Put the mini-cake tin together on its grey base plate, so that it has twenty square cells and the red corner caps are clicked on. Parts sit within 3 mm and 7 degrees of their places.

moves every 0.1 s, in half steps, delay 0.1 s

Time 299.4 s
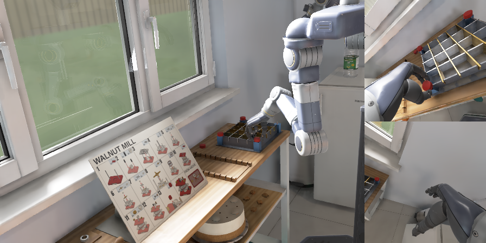C520 R646578716500600500435500576096t515488623i521606624m504606625r487607622l472604602e721575677 L569668624501600500588499453022t515472624i524435625m506435625r490458556l478458551e600639535

L501518498t503482495i498509498m500508498
L501524496
L500526494t502481495m500508498
Lt501481495i499507498m500508498
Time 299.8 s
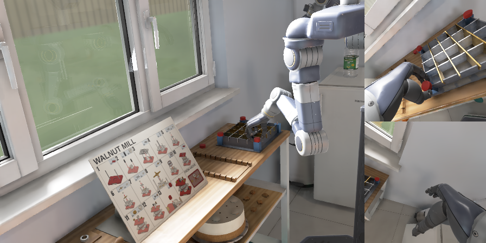C520 R646578716500600500435500576096t515488623i521606624m504606625r487607622l472604602e721575677 L569669624500600501588500453021t516472624i523437625m506436624r490457556l478458551e600638535

L502522494
L502508494
L502494494
L502488494
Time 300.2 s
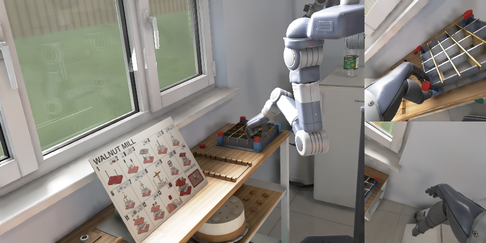C520 R646578716500600500435500576096t515488623i521606624m504606625r487607622l472604602e721575677 L569669624500600501588500453021t516472625i523437625m506436624r490457556l478458551e600639535

L500486494t500485496i499507498m500508498
L500486496t500487496i499507498m500507497
Lt500486495i499509497m500509496
Lt500484495m500510496
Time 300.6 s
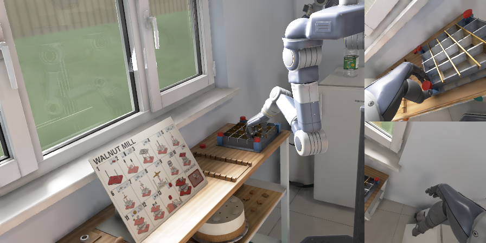C520 R646578716500600500435500576096t515488623i521606624m504606625r487607622l472604602e721575677 L569668624501600500588499453021t517471625i524436626m506435626r490457556l478458551e600639535

Li498510497
Lt500488497i498508498m500508497
Lt500496499i499502499m500503499
Lt500501500i500499500m500499500
Lt500502500i500498500m500498500
Lt500503500i500497500m500497500
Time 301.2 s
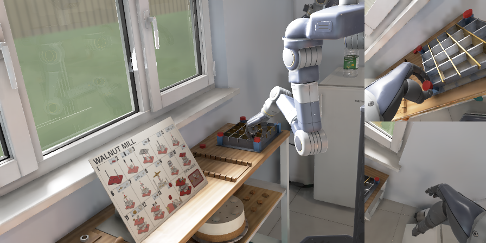C520 R646578716500600500435500576096t515488623i521606624m504606625r487607622l472604602e721575677 L569668624501600500588499453024t517472625i524434626m506434626r490457556l478458551e600639535

Lt500504500i500497500m500496500
Lt499505499i500494499m500495499r500502503l500502503
Lt499504500i500496500r500501503l501503505
Lt498502500r500502507l500501503
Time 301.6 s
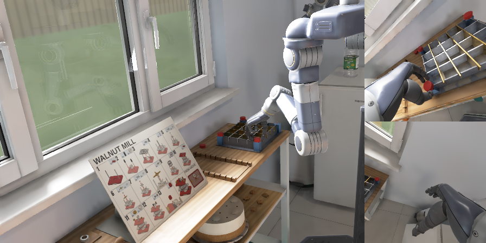C520 R646578716500600500435500576096t515488623i521606624m504606625r487607622l472604602e721575677 L569667624501600500588499453032t517477625i524430626m506429626r490457556l478458551e599639536

Lr500500504l501501505
Lr500501503
Lr500500502l501501504
Lr500500502l500500502
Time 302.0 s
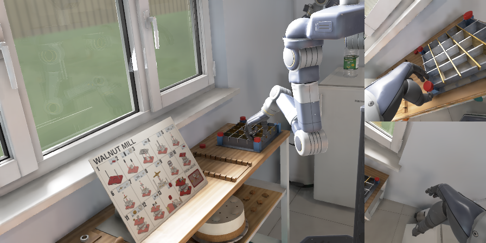C520 R646578716500600500435500576096t515488623i521606624m504606625r487607622l472604602e721575677 L569667624501600500588499453037t515479625i524427626m506427625r490459562l479461557e599639536

Lr500500502
Lr500500502l500500501
hold
L501494498r500501501
L501486498
L501476496
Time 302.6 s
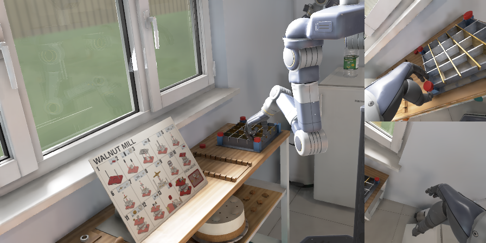C520 R646578716500600500435500576096t515488623i521606624m504606625r487607622l472604602e721575677 L569666624501600500588499453037t515479625i524427626m506427625r490459566l479461560e599639536

L500468496503502503500t500501500i500499500
L497466492505508509500
L490470492506514513500
L471486502503522514500
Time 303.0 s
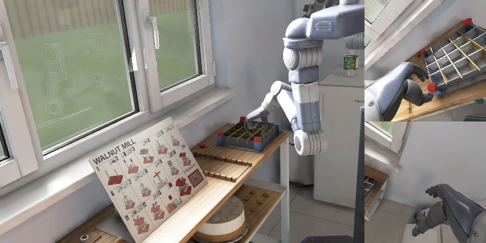C520 R646578716500600500435500576096t515488623i521606624m504606625r487607622l472604602e721575677 L569660623498600502587503451037t515479625i524427626m506427625r490460566l479461560e599639536

L452504513499528514500
L443512519494532515500
L443512519493532517500
L443510519496532516500
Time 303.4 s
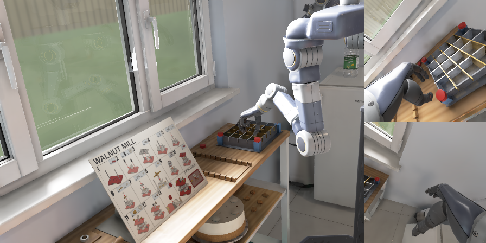C520 R646578716500600500435500576096t515488623i521606624m504606625r487607622l472604602e721575677 L560660626487599502574511434038t515480625i524426626m506427625r490460566l479461560e601638534

L443510519496534516500
L444510517494534515500
L444510517494532515500
L443512519495532517500
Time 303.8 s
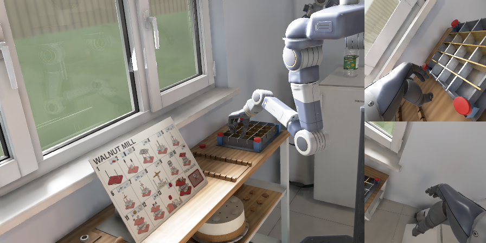C520 R646578716500600500435500576096t515488623i521606624m504606625r487607622l472604602e721575677 L547662630476597502554515417038t515480625i524426626m506427625r490460566l479461560e601639538

L443512519495532517500
L444510517496532516500
L444510517496534516500
L444512517493534517500
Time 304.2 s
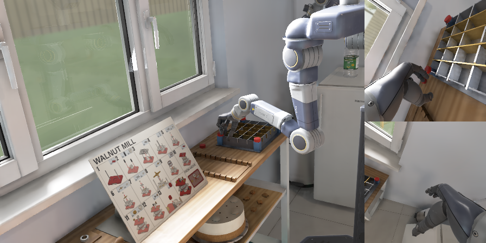C520 R646578716500600500435500576096t515488623i521606624m504606625r487607622l472604602e721575677 L534665635466594505530516406038t515480625i524426626m506427625r490460566l479461560e599640545

L444512517494532515500
L443516520491532512500
L443522525488530508500
L450532530484522498500e452484573
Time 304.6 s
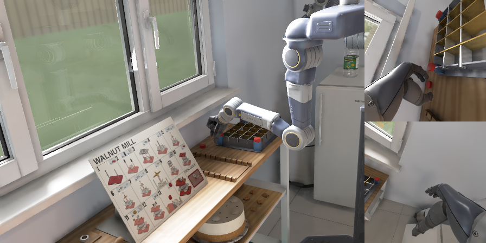C520 R646578716500600500435500576096t515488623i521606624m504606625r487607622l472604602e721575677 L521668640458590510504512401038t515480625i524426626m506427625r490460566l479461560e593640555

L460538530480514490500
L481524521486508492500
hold
hold
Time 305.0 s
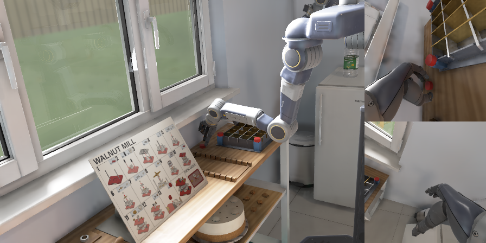C520 R646578716500600500435500576096t515488623i521606624m504606625r487607622l472604602e721575677 L512675646463593503492500400038t515480625i524426626m506427625r490460566l479461560e584636569

hold
hold
hold
L498502499
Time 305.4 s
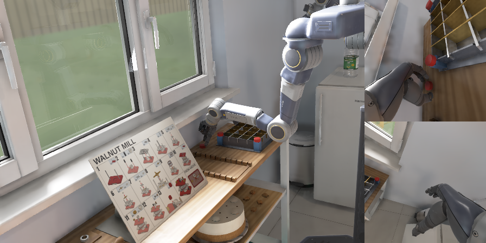C520 R646578716500600500435500576096t515488623i521606624m504606625r487607622l472604602e721575677 L513675646462593503492500400038t515480625i524426626m506427625r490460566l479461560e584636569

hold
hold
hold
L498500499
L495504502
